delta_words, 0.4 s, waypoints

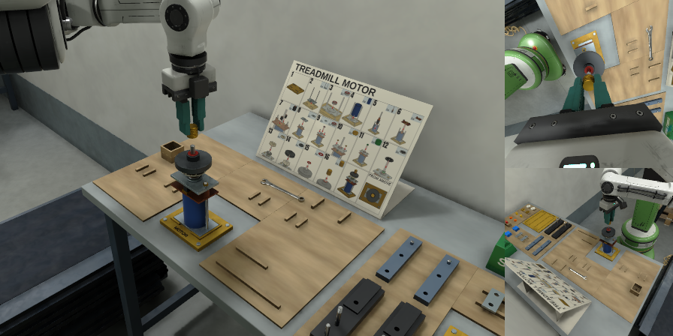R -110 421 796, 0 100 0, 79 0 61, 22. Base. Camera 686, 2 55 84, 100 -3 0

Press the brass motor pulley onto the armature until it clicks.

R down 36 cw 1 close 22 B500500500
